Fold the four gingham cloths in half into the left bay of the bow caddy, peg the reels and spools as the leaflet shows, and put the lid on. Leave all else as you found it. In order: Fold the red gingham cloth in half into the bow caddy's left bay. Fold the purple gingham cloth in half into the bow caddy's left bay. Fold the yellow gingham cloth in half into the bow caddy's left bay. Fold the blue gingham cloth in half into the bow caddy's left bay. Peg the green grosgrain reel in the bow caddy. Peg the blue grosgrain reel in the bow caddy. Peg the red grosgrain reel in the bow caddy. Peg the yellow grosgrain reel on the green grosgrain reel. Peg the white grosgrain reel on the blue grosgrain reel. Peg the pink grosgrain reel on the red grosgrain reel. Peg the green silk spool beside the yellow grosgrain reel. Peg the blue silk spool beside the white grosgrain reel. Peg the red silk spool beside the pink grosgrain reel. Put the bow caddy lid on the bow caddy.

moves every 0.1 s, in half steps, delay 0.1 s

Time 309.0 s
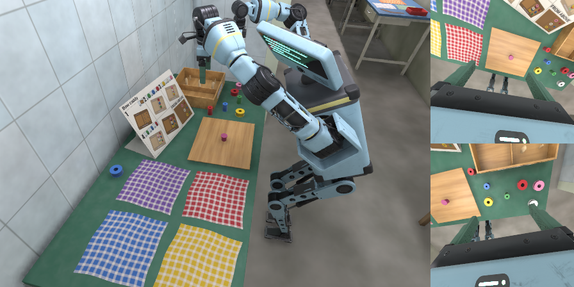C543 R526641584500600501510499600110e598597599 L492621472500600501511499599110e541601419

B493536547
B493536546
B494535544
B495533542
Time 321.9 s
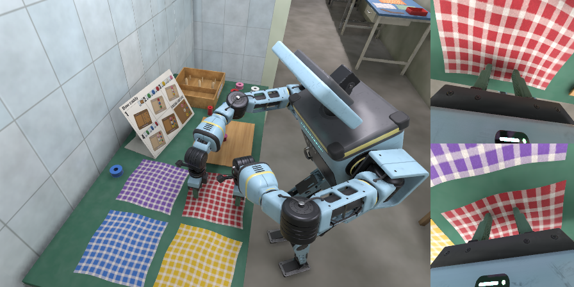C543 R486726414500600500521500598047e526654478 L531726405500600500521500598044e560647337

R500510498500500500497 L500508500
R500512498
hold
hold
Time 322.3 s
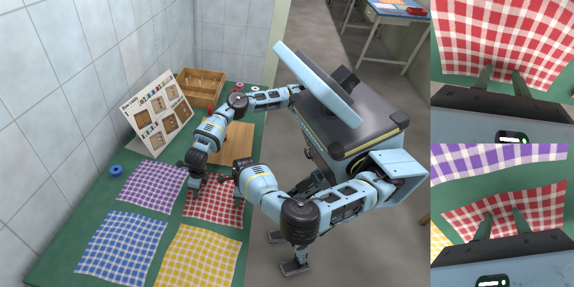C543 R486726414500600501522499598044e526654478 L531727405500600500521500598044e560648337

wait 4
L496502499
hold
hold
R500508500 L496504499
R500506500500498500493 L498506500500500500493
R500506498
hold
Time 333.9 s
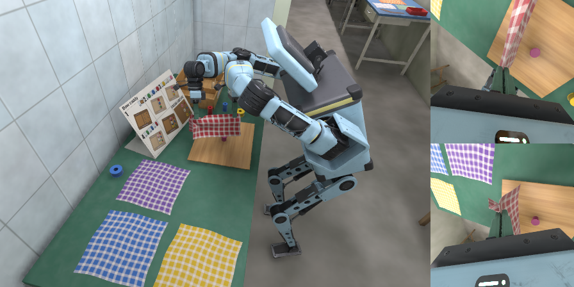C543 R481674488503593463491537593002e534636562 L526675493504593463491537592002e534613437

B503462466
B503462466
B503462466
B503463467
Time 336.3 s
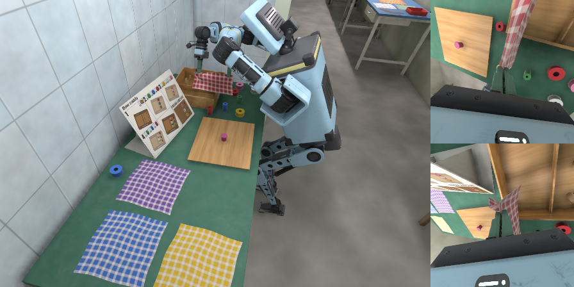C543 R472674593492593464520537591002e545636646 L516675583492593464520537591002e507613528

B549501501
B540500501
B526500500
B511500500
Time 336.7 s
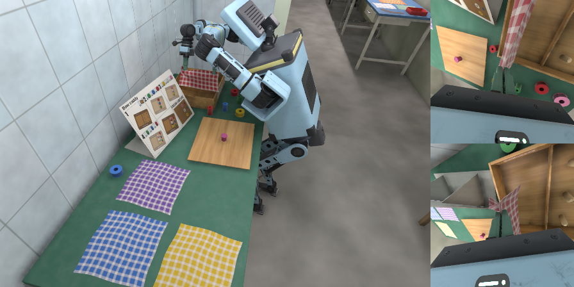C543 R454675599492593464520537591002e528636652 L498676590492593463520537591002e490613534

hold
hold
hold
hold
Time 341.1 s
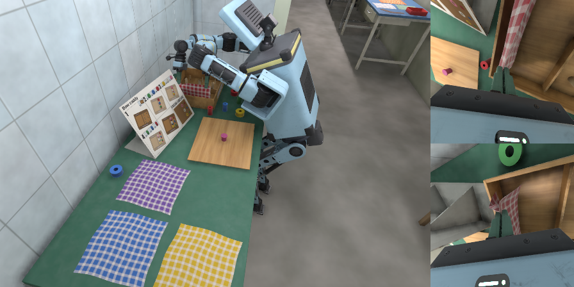C543 R445697594492593463520537591002e521648641 L489698584492593463520537591002e482625530

R497512486 L497512486
R499514498 L499514498
R501514508 L503514507
R503512514 L505512513
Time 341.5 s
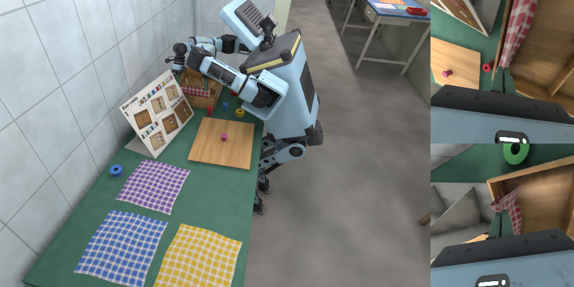C543 R444699592492593464520537591002e521650640 L489701582492593463520537591002e481626530

R503510514 L503510514
R503508512 L503508512e506502515
R502506510 L504506509e507496512
R501506508 L503504507e502502506
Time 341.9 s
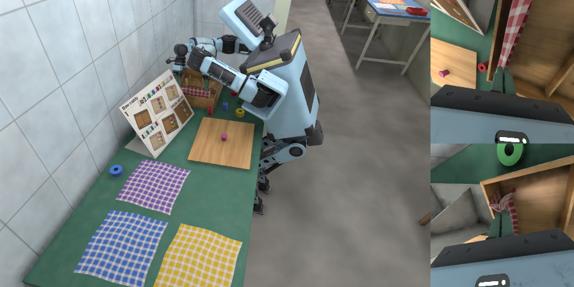C543 R445701594492593463520537591002e522651642 L490703585492593463520538590002e483627533

Le500502500
L500502500
hold
L500500500
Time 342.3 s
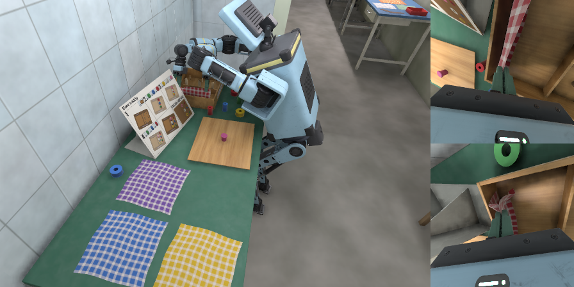C543 R445702595492593464520537591002e522651643 L490703586492593463520537591002e483627533

hold
R500498500
R499496498 L499496498
R499492496 L500490496
R497488493 L499486492
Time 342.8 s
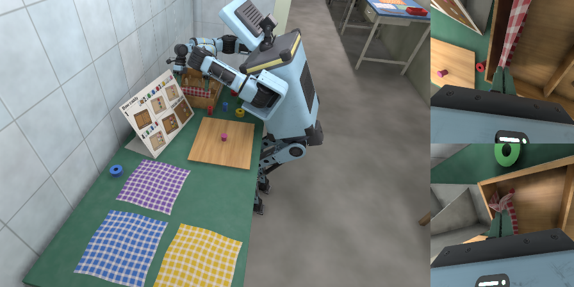C543 R445701595492593464520537591002e522651642 L490703585492593463520537591002e483626532

R498484490 L498484490
R498482490 L498482490
R497482488 L498482490
R497486486 L497486488
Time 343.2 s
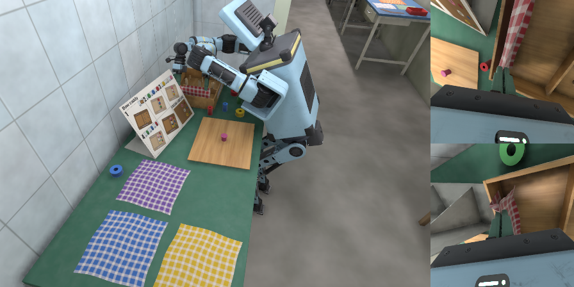C543 R445698593492593464520537591002e521649640 L489699583492593463520537591002e482624530

R496492484 L498492484
R496494484 L498496484
R496496484 L496496484
R495498487 L497498486
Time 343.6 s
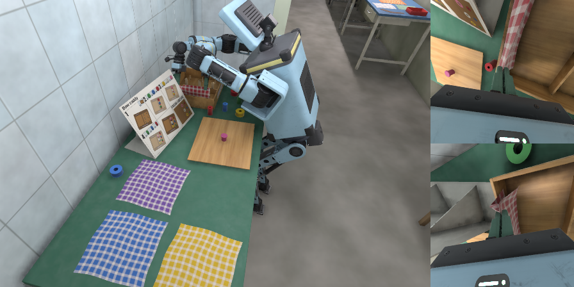C543 R444696589492593464520537591002e520648637 L489697580492593463520537591002e481623526

R496502491 L498502490
R499506496 L499506496
R501508504 L501508504
R502506510 L504506509
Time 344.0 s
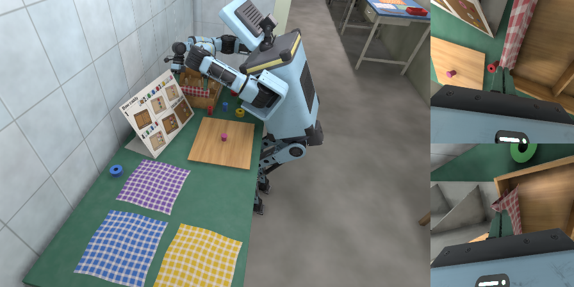C543 R444697588492593464520537591002e520649637 L488698578492593463520537591002e481624526

R501506513 L503506512
R503506514 L503506514
R504506516e504496516 L504506516
R503504518 L505504517
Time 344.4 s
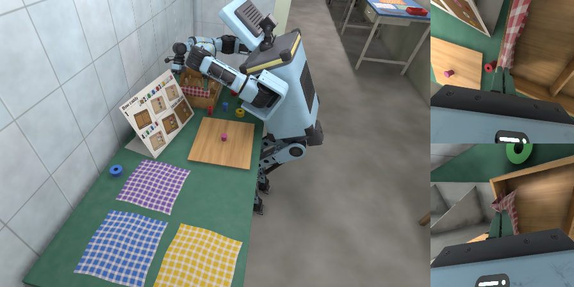C543 R444698591492593464520537591002e521649639 L489699581492593463520538591002e481625529

R503504518 L505504517
R504504516 L504504516
R504504516 L504504516
R504506516 L504506516
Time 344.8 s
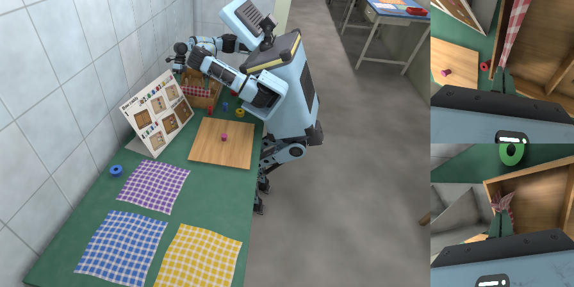C543 R445699594492593464520537591002e522649643 L490700585492593463520538591002e483626532

R502508516 L504508516
R502506516 L504508516e509498518
R504506516 L502506516e508500514
R503506514 L504504516
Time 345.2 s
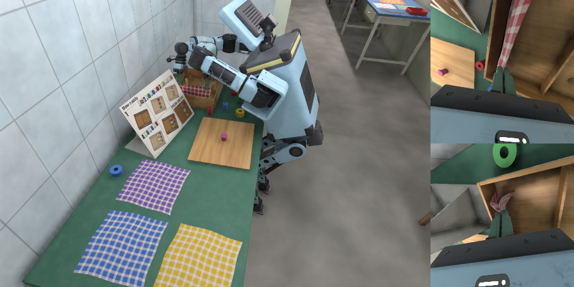C543 R446700598492593463520537591002e523650645 L490702588492593463520538591002e484627536

R503508514 L503506512
R502504510 L502504510
R500502506 L503504507
hold
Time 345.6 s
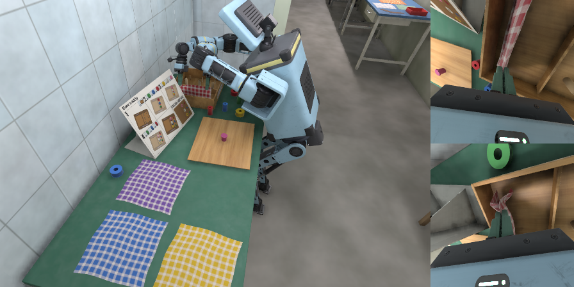C543 R447702601492593463520537591002e524651647 L491703591492593463520538591002e485628538

hold
R500500500
hold
hold
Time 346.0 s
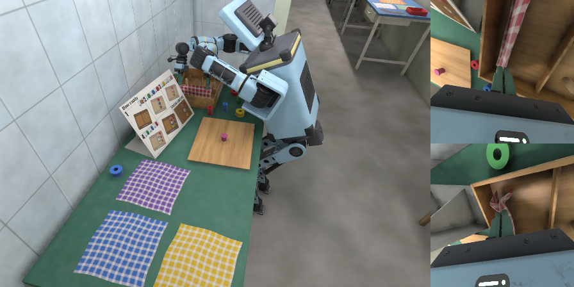C543 R447701601492593464520537591002e524651647 L491703591492593463520537591002e485628538

R500502504 L501502504
R501506508 L501504508
R503508514 L503508514
R503510518 L504510516
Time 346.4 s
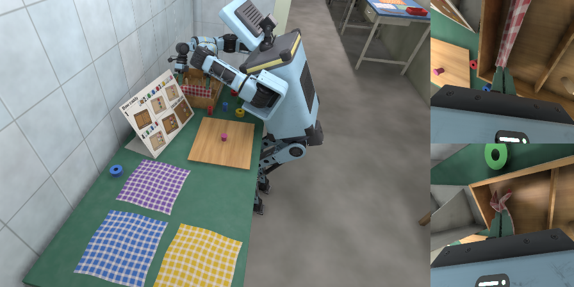C543 R447703602492593464520537591002e524651649 L491704593492593463520537591002e485629540

R504512520 L505512517
R503512518 L506512519
R503514518 L506514519
R506514519 L503514518
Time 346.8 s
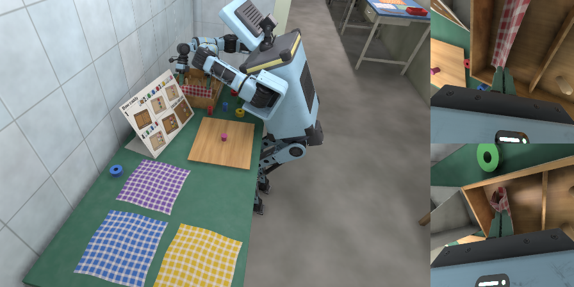C543 R448705607492593463520537591002e525653651 L492706597492593463520538591002e487632544

R505516517 L505516517
R502516516 L504518516
R501518514 L503518514
R503520514 L503520514
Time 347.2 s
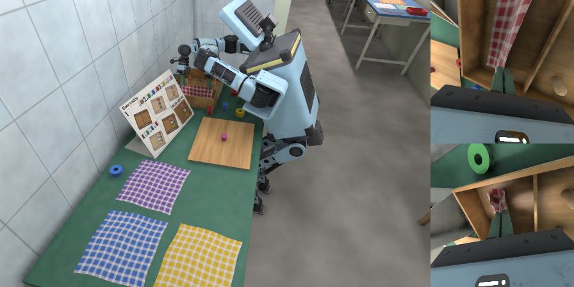C543 R448709610492593463520537591002e527655654 L493710601492593463520537591002e489635547

R503522514e502504506 L503520514
R503520512 L503520512
R502520510 L502522510
R502524510 L503524507
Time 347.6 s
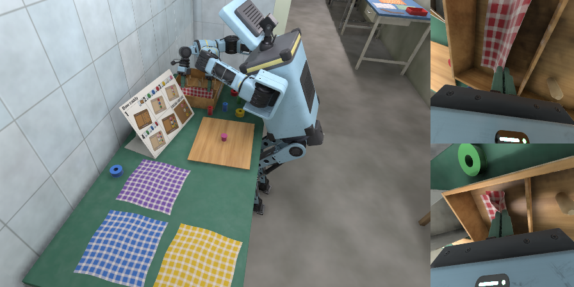C543 R449714613492593463520537591002e528657655 L494715603492593463520538591002e490639550

R501522508 L501522508
R500522506 L501522508
R500522506 L502522506e501526508
R501520504 L501520504e500524504
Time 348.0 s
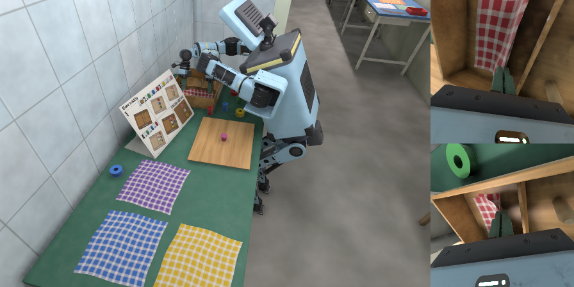C543 R449718614492593463519538591002e528660655 L494720605492593463520537591002e491643552

R501516504 L501516502e499520503
R499510503 L501510504e501512502
R501506502 L501506502e501504502
R500502500
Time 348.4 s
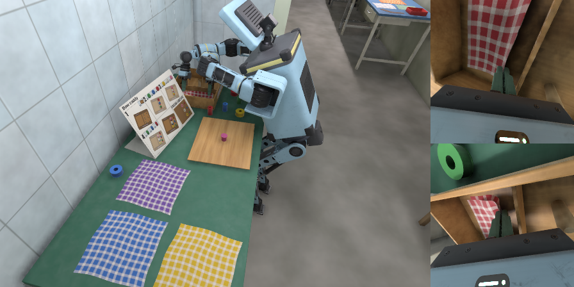C543 R450721615492593463520538591002e528661655 L494722605492593464520537591002e491646552

hold
hold
R500500500500500500515 L500500500500498500514
hold
hold
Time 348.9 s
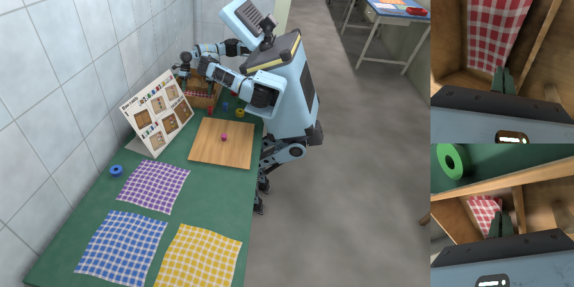C543 R450721615492593463519537591017e528661655 L494722605492593464519537591002e491646552

hold
hold
hold
hold
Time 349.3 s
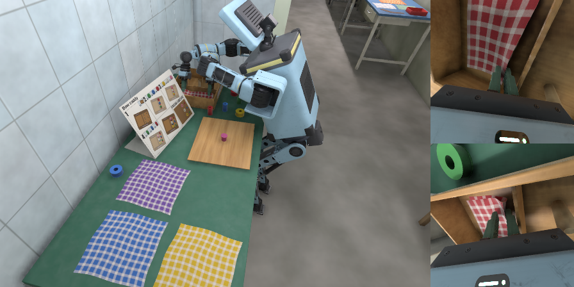C543 R450721615492593463520537591017e528661655 L494722605492593464519537591016e491646552

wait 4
R501496502 L501496502
R501490504 L501490504
R500484506 L500484506
R500480506 L501480508e501504504
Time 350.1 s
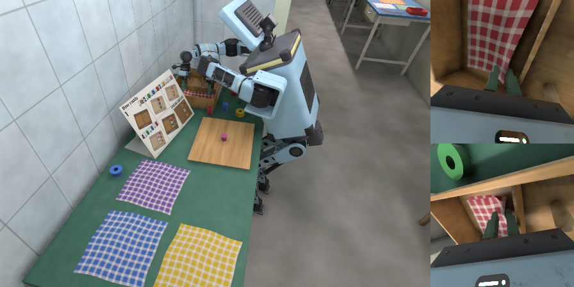C543 R450720616492593463520537591017e528660656 L494721606492593464519537591016e491645553

R501478508 L503478507e501504502
R501476508 L501478508500500500503
R503472507502500499500 L501472508502500499500
R502466506504500499507 L502466506504500499505
